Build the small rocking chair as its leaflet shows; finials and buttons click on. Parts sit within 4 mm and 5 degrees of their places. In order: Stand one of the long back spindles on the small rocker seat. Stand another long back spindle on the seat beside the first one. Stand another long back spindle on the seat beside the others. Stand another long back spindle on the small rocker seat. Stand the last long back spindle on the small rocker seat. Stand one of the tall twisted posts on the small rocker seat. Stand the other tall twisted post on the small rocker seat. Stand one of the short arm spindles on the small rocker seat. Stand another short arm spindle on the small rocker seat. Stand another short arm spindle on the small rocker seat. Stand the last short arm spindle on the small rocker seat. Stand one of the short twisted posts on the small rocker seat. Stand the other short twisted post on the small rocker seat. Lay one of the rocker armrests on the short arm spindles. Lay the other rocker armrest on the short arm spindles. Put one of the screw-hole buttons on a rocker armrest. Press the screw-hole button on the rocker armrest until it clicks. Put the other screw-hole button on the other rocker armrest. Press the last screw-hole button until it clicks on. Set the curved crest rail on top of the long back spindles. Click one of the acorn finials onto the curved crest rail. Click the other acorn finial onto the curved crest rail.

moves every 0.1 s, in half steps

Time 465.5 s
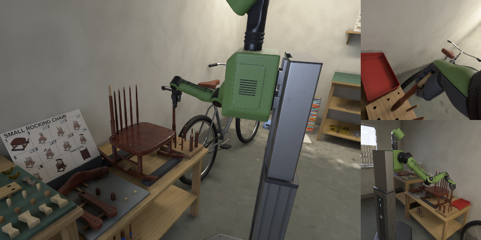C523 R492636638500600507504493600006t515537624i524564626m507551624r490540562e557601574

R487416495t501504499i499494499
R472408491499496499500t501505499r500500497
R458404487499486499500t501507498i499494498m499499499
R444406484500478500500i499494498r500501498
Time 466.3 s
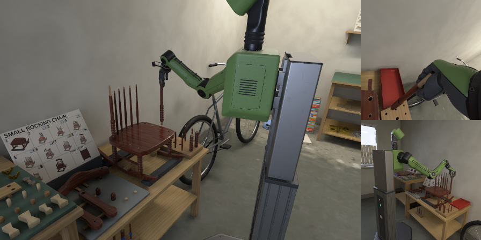C523 R472601632498600507479493598004t514536624i524563626m506549624r490541558e537589576

R416428474500464500500
R413438471500464500500
R412452470501464501500
R419486472501470501500
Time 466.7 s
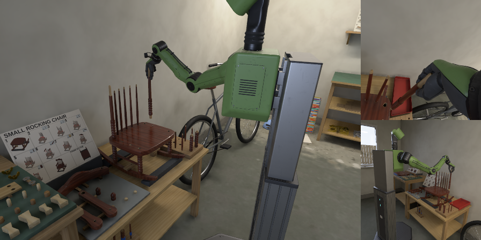C523 R451587626497600506451493587004t514536624i524563626m506549624r489542557e522580572

R434516476501478501500
R458532484500486500500
R479532492
R492520497
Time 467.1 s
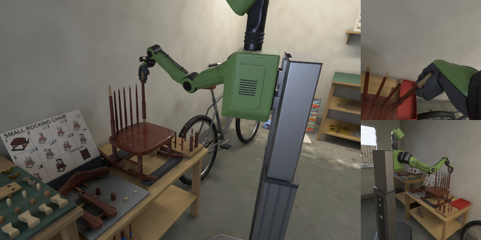C523 R444594623496600505444493582004t514536624i524563626m506549624r489542557e517580568

R499506499501500501500
Rt503507498
hold
hold
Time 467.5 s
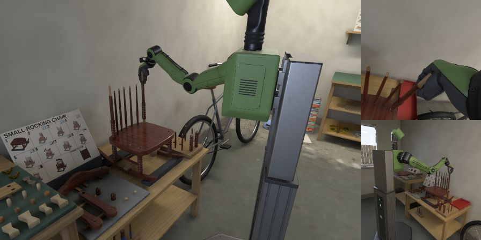C523 R444594623496600506444493582004t515536624i524563626m506549624r489542557e517580568

hold
hold
hold
R501500499
